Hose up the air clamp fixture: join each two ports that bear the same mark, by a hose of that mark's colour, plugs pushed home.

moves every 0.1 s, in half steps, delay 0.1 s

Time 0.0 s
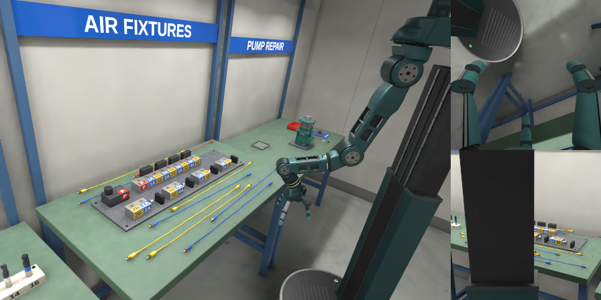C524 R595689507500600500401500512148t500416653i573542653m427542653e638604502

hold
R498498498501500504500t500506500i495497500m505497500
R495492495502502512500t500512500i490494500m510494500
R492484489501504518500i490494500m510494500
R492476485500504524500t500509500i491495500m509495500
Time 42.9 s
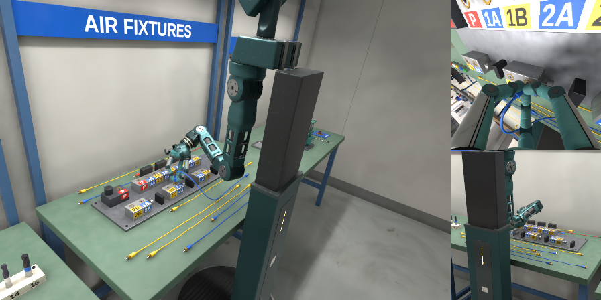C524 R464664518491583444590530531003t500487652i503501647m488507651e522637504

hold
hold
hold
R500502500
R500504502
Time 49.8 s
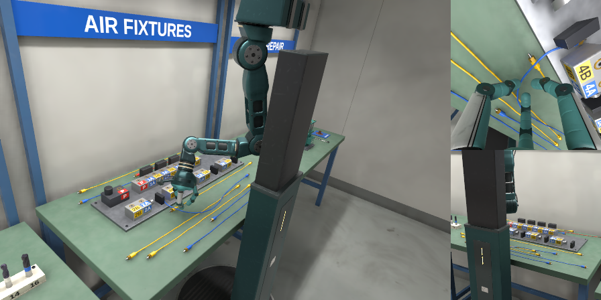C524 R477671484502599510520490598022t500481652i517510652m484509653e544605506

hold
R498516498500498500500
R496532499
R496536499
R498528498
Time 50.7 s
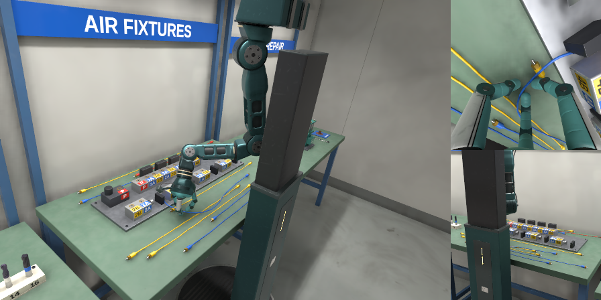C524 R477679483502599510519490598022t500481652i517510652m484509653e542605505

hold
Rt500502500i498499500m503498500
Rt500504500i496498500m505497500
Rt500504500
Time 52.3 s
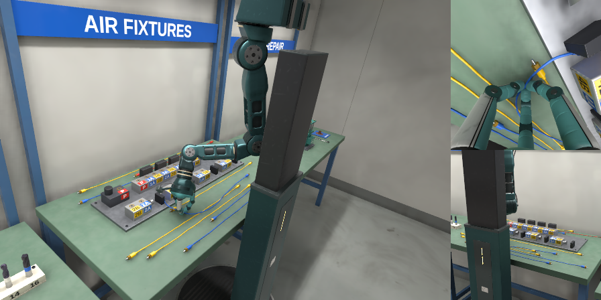C524 R477679483502599510519490598002t500489653i508504654m493504655e542605505

hold
R500496500
R500490500
R500480500
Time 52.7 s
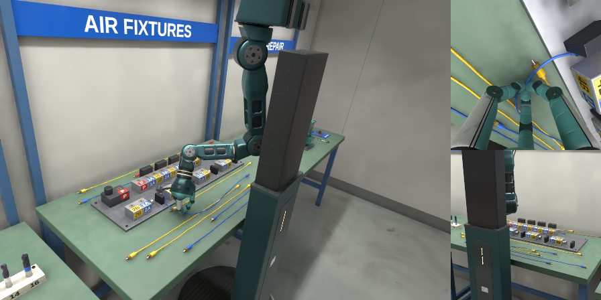C524 R477678483502599510519490598000t500490654i507504654m494503654e542605505

R500468500
R500458500
R500450500
R500446500
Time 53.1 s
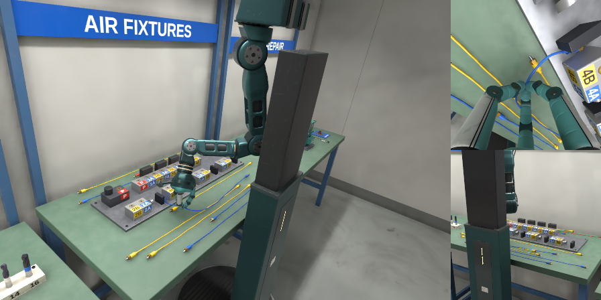C524 R477671483502599510519490598000t500490654i507504654m494503654e544605506

R500448500
R500452500
R501464496502496498500
R503474493502494500500
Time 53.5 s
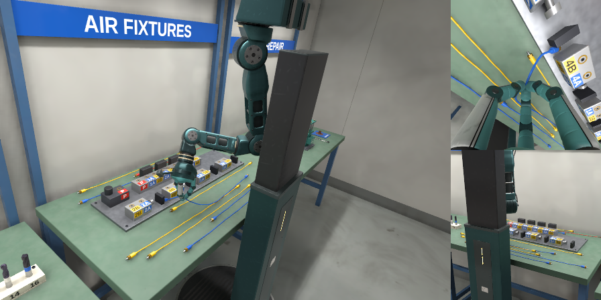C524 R477661483502599510519490598000t500490654i507504654m494503654e544605506

R503488493500496500500
R502496498
hold
hold
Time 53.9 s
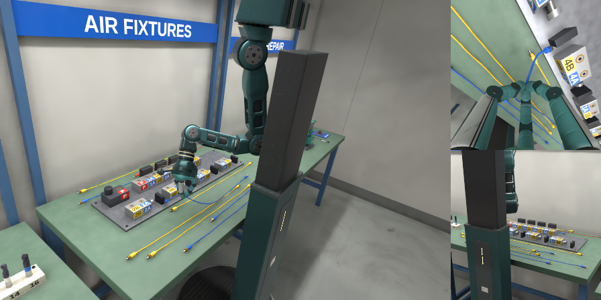C524 R477658482502599510516489598000t500490654i507504654m494503654e544605506

hold
R506490497504498499500
R513478492508496499500
R517470489514488498500
R514468488518478497500
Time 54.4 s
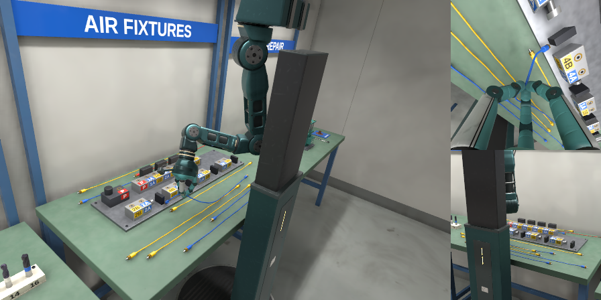C524 R478656482502599513515487598000t500490654i507504654m494503654e543605507

R504472485518462499500
R495478482518448499500
R487486484516438502500
R484494486514432502500
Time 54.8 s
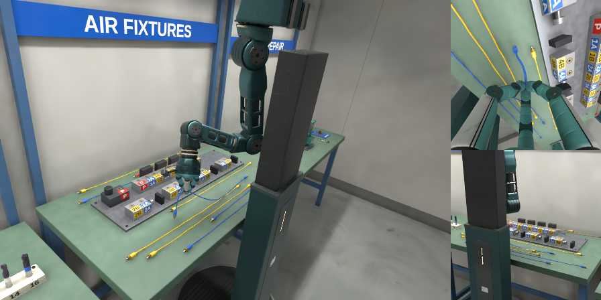C524 R480650479497597526490474596000t500490654i507504654m494503654e537606509

R483504492510430503500
R486512500506434501500
R491524505498444498500
R496534511493454495500
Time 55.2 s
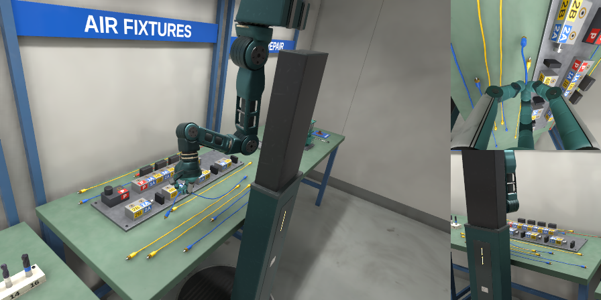C524 R476651478481594528447466578000t500490653i507504654m494503654e532607508

R505546518491466491500
R509552523488476488500
R514558524488486486500
R514560524488492486500
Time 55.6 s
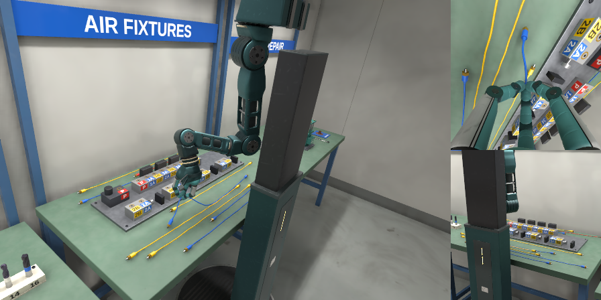C524 R476660481481597517426474563000t500490653i507504654m494503654e535606507

R513560522488496486500
R511556519488498486500
R508548515490500489500
R503538510493500493500
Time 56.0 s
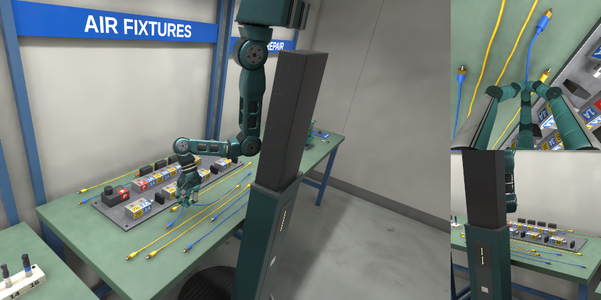C524 R479672485491599508422488561000t500490653i507504654m494503654e535607505

R501528504495500495500
R500518500497500494500
R500508500
Rt500509495
